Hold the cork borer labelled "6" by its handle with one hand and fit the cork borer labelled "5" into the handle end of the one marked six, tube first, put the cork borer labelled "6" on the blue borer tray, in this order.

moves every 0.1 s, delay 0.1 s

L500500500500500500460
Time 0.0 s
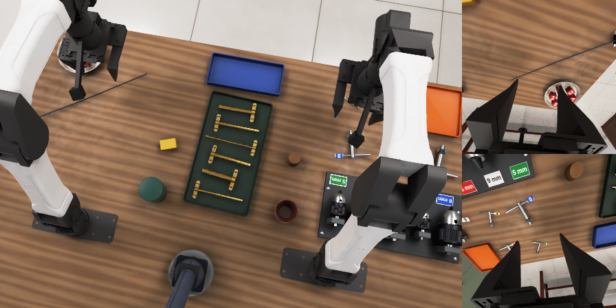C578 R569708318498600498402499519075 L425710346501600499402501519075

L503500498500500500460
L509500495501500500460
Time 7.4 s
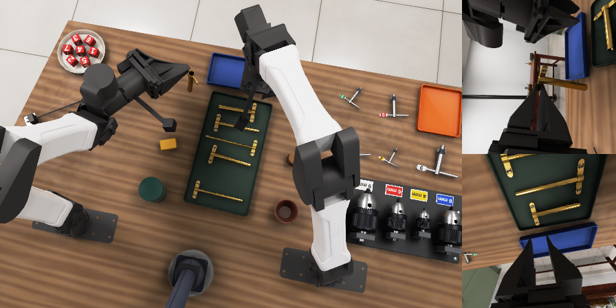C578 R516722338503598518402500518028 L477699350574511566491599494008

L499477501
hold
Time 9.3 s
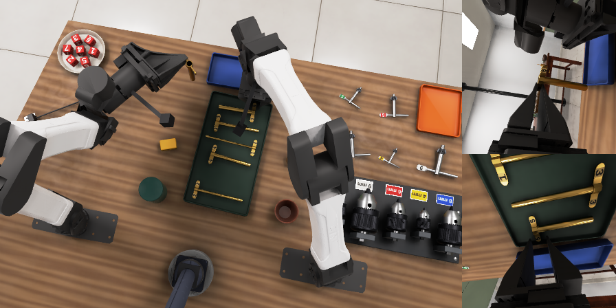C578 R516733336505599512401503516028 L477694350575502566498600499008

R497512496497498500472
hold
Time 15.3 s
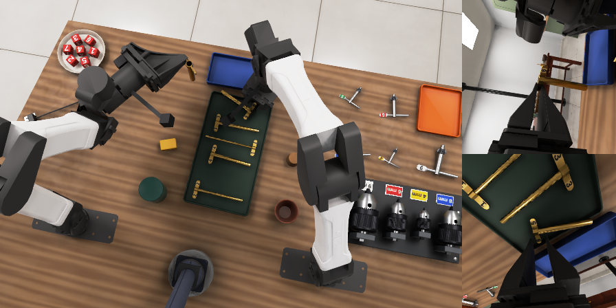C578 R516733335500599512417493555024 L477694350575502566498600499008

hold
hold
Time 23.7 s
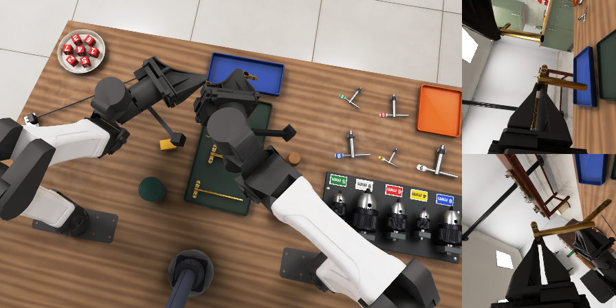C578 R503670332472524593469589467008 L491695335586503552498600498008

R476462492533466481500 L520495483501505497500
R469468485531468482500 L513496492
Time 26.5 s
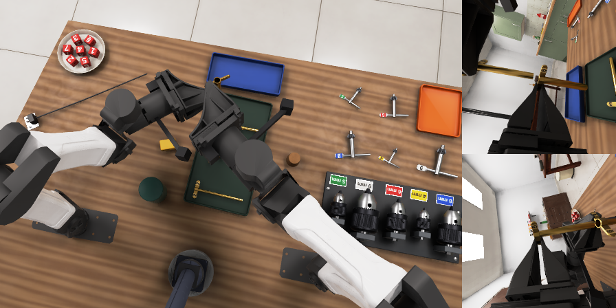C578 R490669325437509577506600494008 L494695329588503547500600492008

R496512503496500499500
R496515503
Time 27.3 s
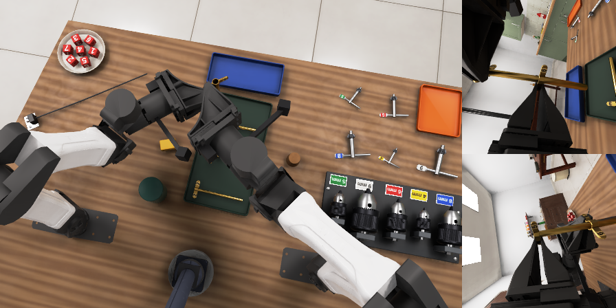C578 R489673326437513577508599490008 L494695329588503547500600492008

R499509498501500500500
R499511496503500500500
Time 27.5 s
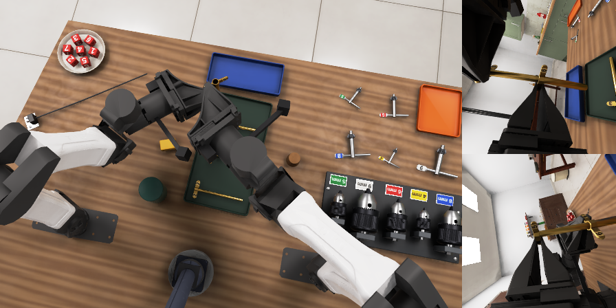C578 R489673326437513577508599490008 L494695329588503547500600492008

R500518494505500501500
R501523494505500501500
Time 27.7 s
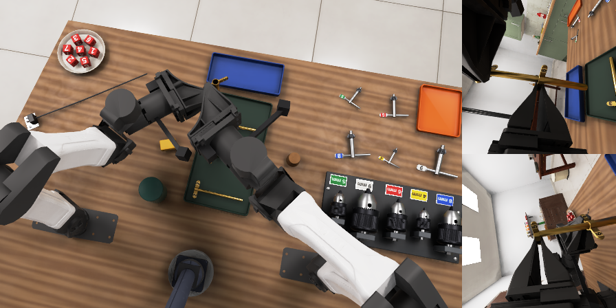C578 R489674326437512577508599491008 L494695329588503547500600492008

R501527495
R502529497
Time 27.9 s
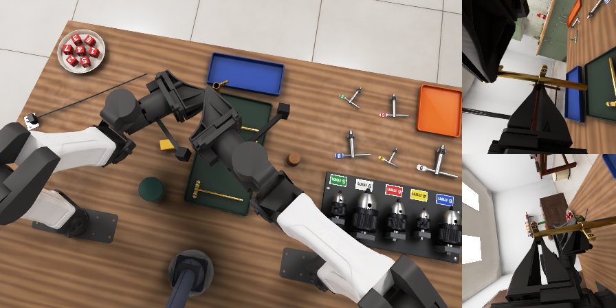C578 R489679325437510577507599493008 L494695329588504547500600492008

R501531497
R501533498
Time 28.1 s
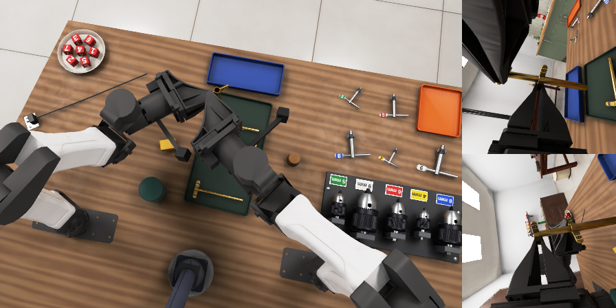C578 R489682324436510577507600493008 L494695329588504547500600492008

R501532497
R501528497
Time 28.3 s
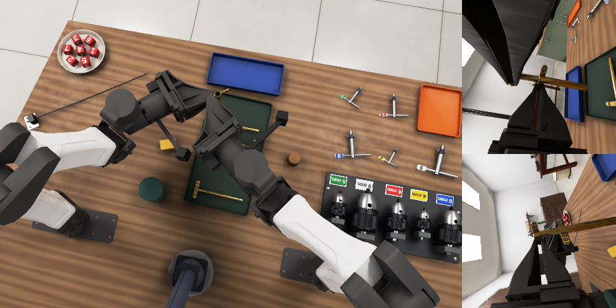C578 R489688324436509577507600494008 L494695329588504547500600492008

R501524497
R501518497
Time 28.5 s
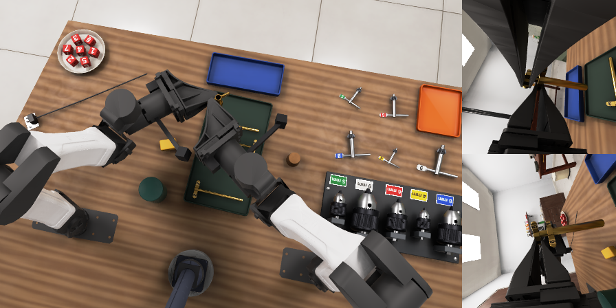C578 R489690324436509577507600494008 L494696329588504547500600491008

R502516498
hold
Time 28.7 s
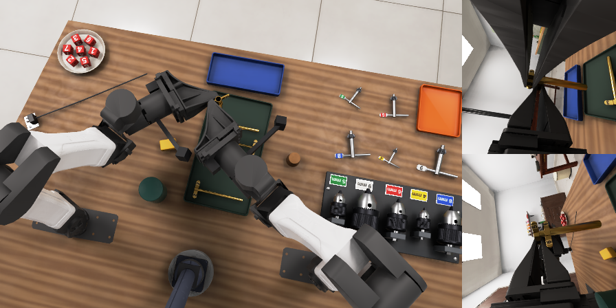C578 R489691324436506577505600496008 L494697329588505548499600491008

hold
hold
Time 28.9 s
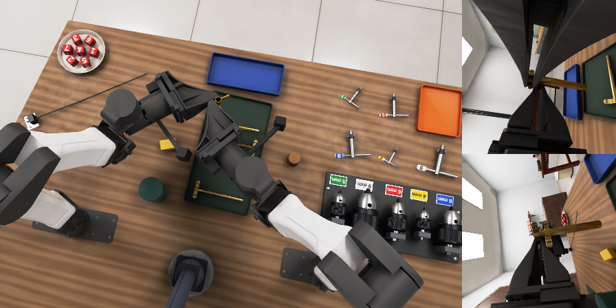C578 R489691324436505577504600497008 L494697329588505548498600492008

R499507500498502499500
R496502501497503500500
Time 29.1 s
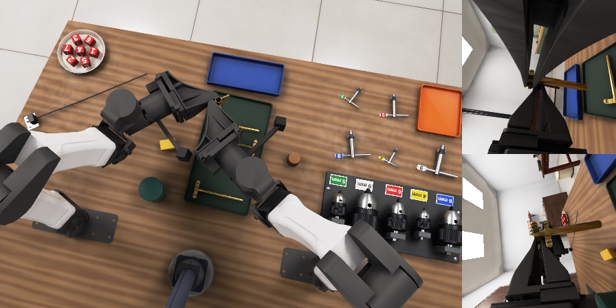C578 R489691324436505577504600497008 L494697329588505548498600492008

R496501502497504500500
R496502502497505500500
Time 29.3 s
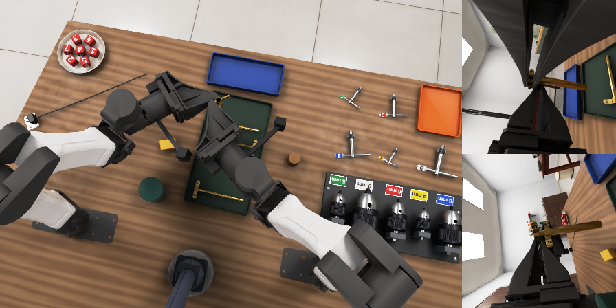C578 R489691324438506578504600496008 L494697329588505547499600491008

R497507501
R499512499498502501500
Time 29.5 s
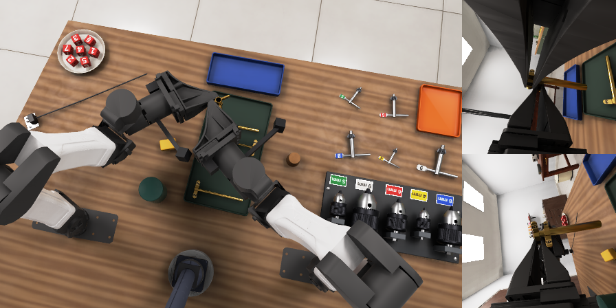C578 R489691324439506579504600495008 L494697329588505547499600491008

R499516498
R500518498
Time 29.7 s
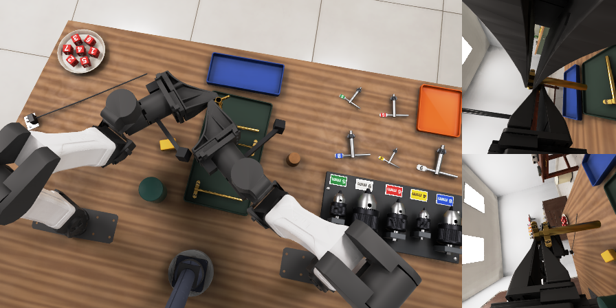C578 R489692324440506580504600495008 L494697329588505548499600491008

R500516497
hold
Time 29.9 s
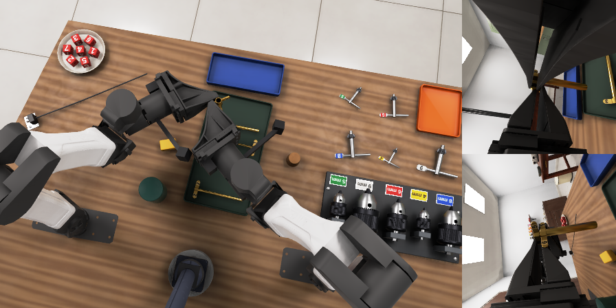C578 R489693324440505580503600496008 L494697329588506548498600491008

R500512497498500500500
hold
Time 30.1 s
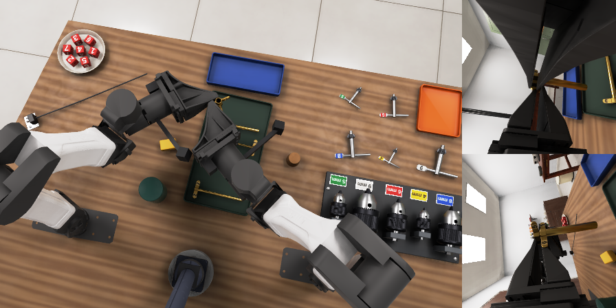C578 R489693324440504580503600496008 L494697329588506548498600491008

hold
R499506498498500500516
R499501498499500500500
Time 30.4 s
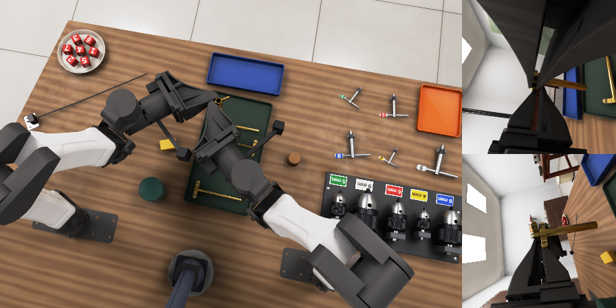C578 R489693324440504580503600496012 L494697329588506548498600491008

R502500494
R506499489
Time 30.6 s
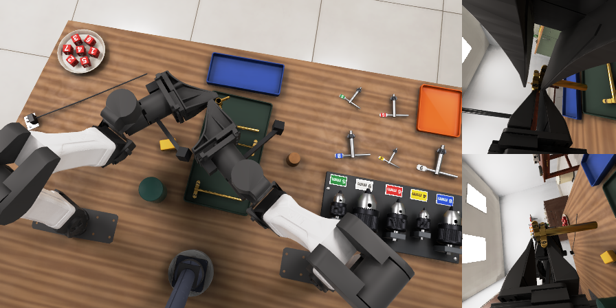C578 R489693324440504580502600496024 L494697329588506548499600490008

R515497478
R526496470500501500500
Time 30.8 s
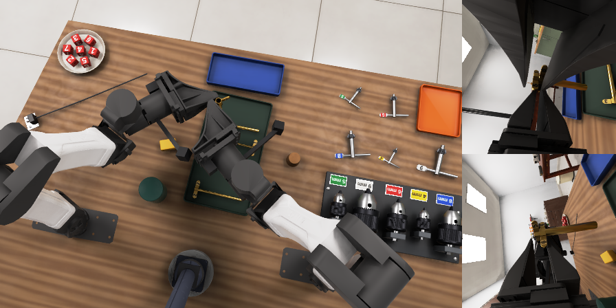C578 R490693323440504580502600497024 L494697329588506548499600490008

R541497475500506499500
R554500487499511499500 L500489497
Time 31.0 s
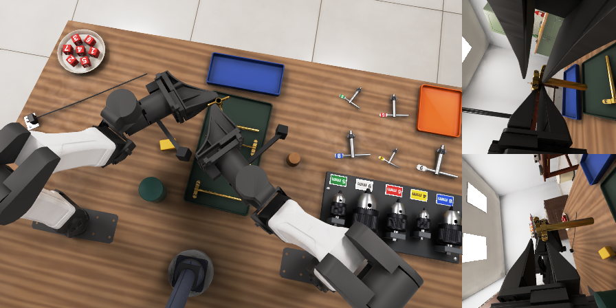C578 R493691319439503579501600497024 L494697329588506548499600490008

R564504506498518498500 L502491500503501501500
R571507521497522498500 L505493505505501506500
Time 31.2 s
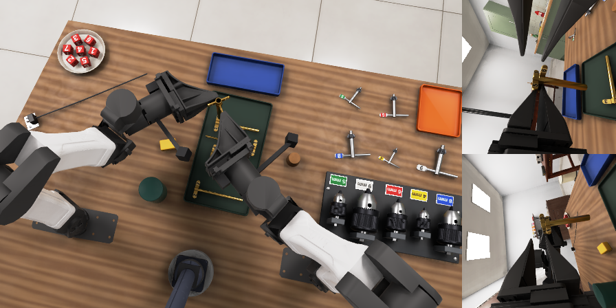C578 R502689317444501583500600499024 L494697329588506548499600490008

R576510528496525497500 L510497514507502516500
R577510528496525498500 L516501524510502525500
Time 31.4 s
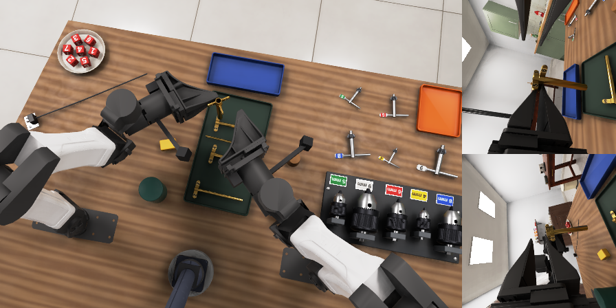C578 R510689320452501588500600499024 L494697329588508548496600491008

R578509523497524498500 L520505532512502533500
R578506517497524499500 L520514534512501539500
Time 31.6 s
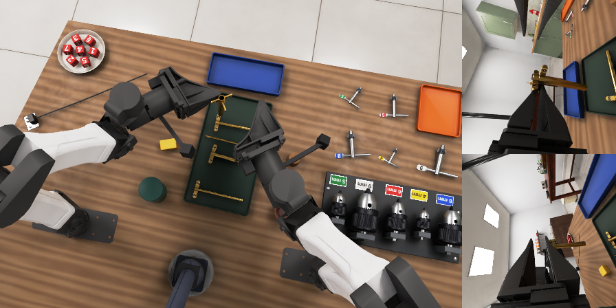C578 R524690326467503594501600497024 L498695335587515548485599498008

R578506512498523499500 L517525534510500544500
R576505507498522500500 L516535531509500548500
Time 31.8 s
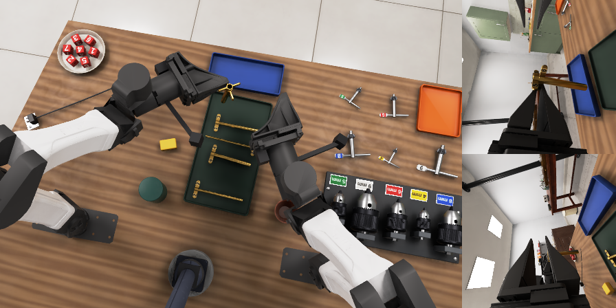C578 R536690329479503598501600497024 L502692341584523550470595506008

R570506505498521500500 L513545531507500551500
R561506504498518500500 L509551530506499553500
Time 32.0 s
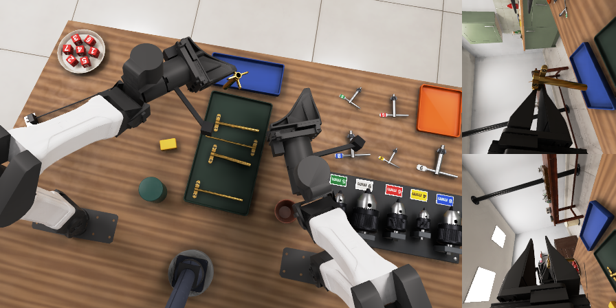C578 R545690330488503599500600497024 L506693345580531551458590510008

R546506503498514500500 L506550530506499553500
R533507503498510500500 L505546531507499553500
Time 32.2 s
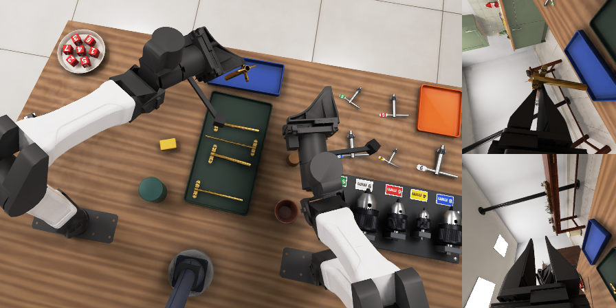C578 R555690330498503600500600497024 L509697350572545553441579514008

R518506502 L504542531508499552500
R509503502 L502541531509499552500
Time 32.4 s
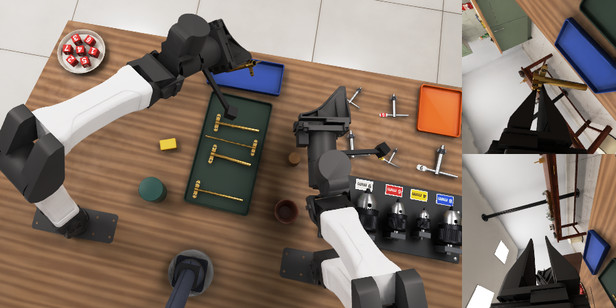C578 R559691331503504600500600496024 L513700355561556556426565516008

L498545528508499550500
L493550523507499547500
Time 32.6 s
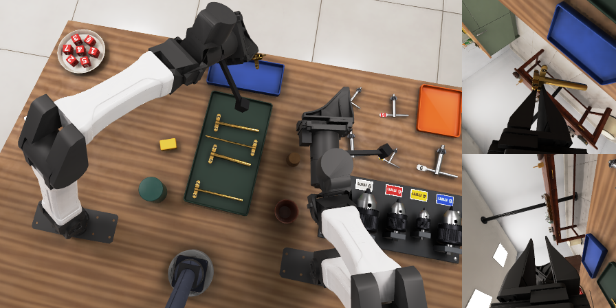C578 R560691331505505600500600495024 L518704363547564561413545520008

L487551514504499538500
L482547505
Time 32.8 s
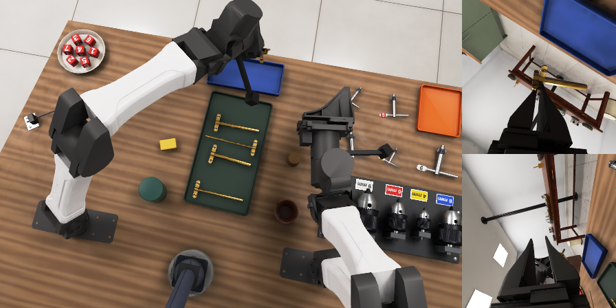C578 R560691331505505600500600495024 L519708366538568563408532521008

L481535500
hold
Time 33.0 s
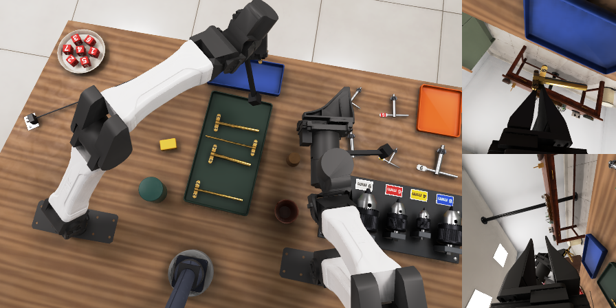C578 R560691331505505600500600495024 L516716366527573562404518520008

L493508501
hold
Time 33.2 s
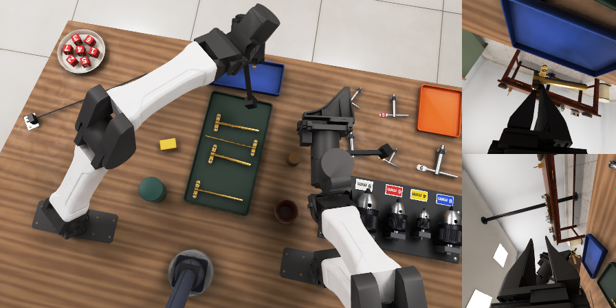C578 R560691331505505600500600495024 L515717366526573563403516520008

hold
hold
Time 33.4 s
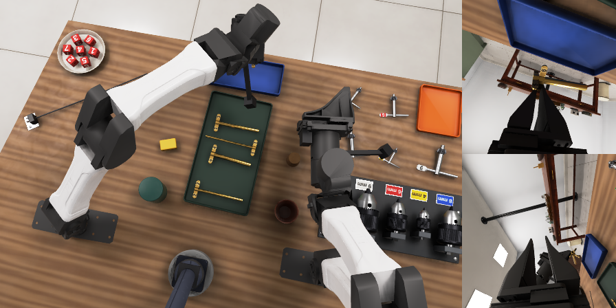C578 R560691331505505600500600495024 L515717366525573563403516520008

L497512500497500504500
L497517500495501504500
L496527500492502506500
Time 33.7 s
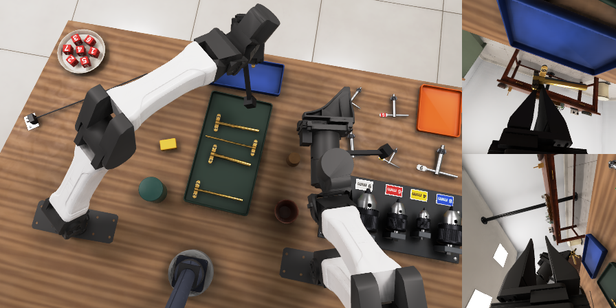C578 R560691331505505600500600495024 L515717366525574563403515520008

L497535499490503507500
L499538494489503508500
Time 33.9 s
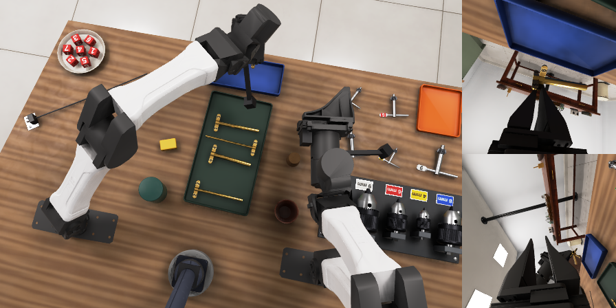C578 R560691331505505600500600495024 L515720367524576561403514520008

L499536489489502507500
L500530485490501506500
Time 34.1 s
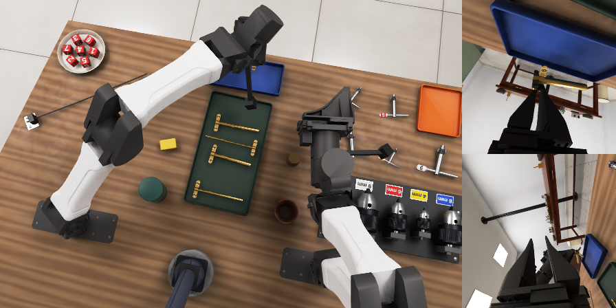C578 R560691331505505600500600495024 L515724366522578558403512521008

L501522483491501505500
L503516484493500503500
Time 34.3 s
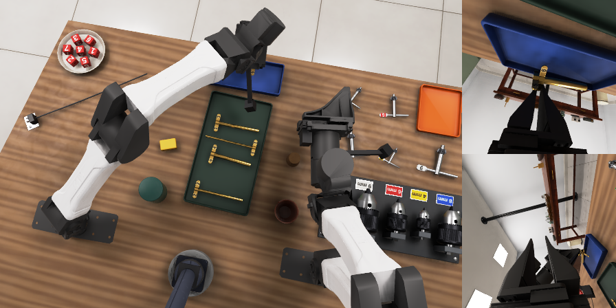C578 R560691331505505600500600495024 L515728364520582554403510521008

L504513485494500502500
L505513484494501502500
